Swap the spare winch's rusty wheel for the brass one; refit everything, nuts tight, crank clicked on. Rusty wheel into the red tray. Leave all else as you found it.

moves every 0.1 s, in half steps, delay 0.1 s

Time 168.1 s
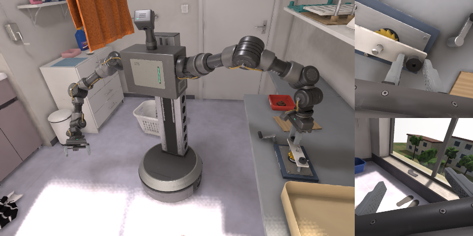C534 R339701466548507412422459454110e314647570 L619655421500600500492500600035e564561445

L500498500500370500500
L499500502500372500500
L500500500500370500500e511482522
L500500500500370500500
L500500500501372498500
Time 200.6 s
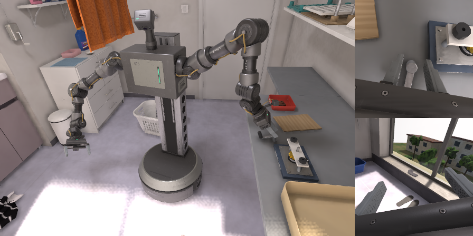C534 R339701466548507412422459454110e314647570 L610663443562575478466500406038e571546462

L500532500
L499526502
L500516500
hold
L500500500
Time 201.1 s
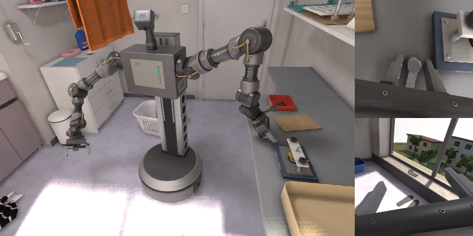C534 R339701466548507412422459454110e314647570 L610670443562575478466500406038e574553459

hold
hold
L500500500
L500500500500500500462
hold
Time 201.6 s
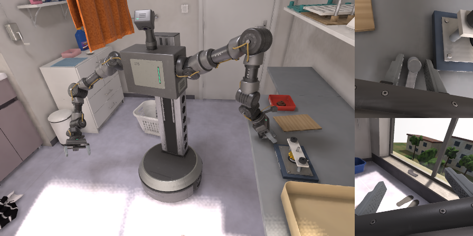C534 R339701466548507412422459454110e314647570 L610670443562575478466500406038e574553459

hold
hold
hold
L500490500
L501480498
L502464488500498504500
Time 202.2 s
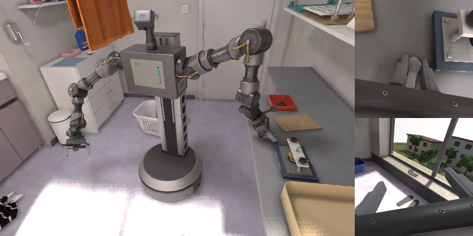C534 R339701466548507412422459454110e314647570 L610670443562575478466500406021e574553459

L503452474501496510500
L507434458504494518500e474432540
L510424448505492521500e475434546
L512422436505490523500e494450553
L512428427506490526500e505472541
